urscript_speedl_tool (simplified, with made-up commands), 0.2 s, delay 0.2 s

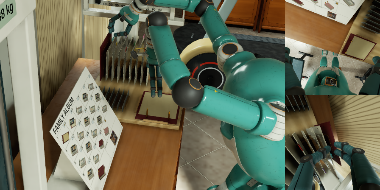R -83 860 1903, -58 80 16, -73 -59 34, 7, tips 0 -13 146, 12 12 146, -12 12 146. L 77 838 1432, 0 100 0, -12 0 99, 126, tips 0 102 125, 12 -102 129, -12 -102 129. Base. Camera 1104, 3 53 85, 100 -5 0

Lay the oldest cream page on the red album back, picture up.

right: speedl(in_tool([-0.010, -0.052, 0.003, 0.67, -0.01, -0.21]), a=5)
right: rq_move(240)
right: set_thumb([0.000, 0.000, 0.000])
right: set_index([0.000, 0.000, 0.000])
right: set_middle([0.000, 0.000, 0.000])
left: speedl(in_tool([0.000, 0.000, 0.000, 0.00, 0.00, 0.00]), a=5)
left: rq_move(0)
left: set_thumb([0.000, 0.000, 0.000])
left: set_index([0.000, 0.000, 0.000])
left: set_middle([0.000, 0.000, 0.000])
set_base([0.000, 0.000, 0.00])
